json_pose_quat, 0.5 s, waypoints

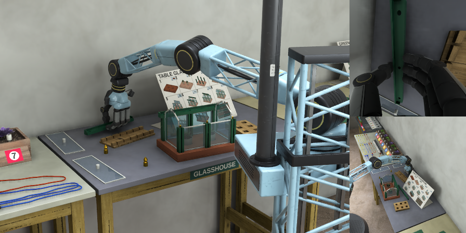R 850 610 25, 17 15 -97, -75 -63 -23, 18, tips 0 -45 177, 30 -3 167, 0 -3 167, -30 -3 167. Base. Camera -1418 648 792, 94 -13 -31, -14 -99 -1
{"arm": {"position": [0.850, 0.610, 0.025], "rotation": [0.103, -0.901, 0.419, -0.048], "gripper": 0.018, "thumb": [0.000, -0.045, 0.177], "index": [0.030, -0.003, 0.167], "middle": [0.000, -0.003, 0.167], "ring": [-0.030, -0.003, 0.167]}, "base": [0.000, 0.000, 0.000]}

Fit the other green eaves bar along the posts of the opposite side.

{"arm": {"position": [0.796, 0.597, 0.078], "rotation": [0.081, -0.951, 0.294, -0.044], "gripper": 0.004, "thumb": [0.000, -0.034, 0.175], "index": [0.030, -0.008, 0.165], "middle": [0.000, -0.008, 0.165], "ring": [-0.030, -0.007, 0.165]}}
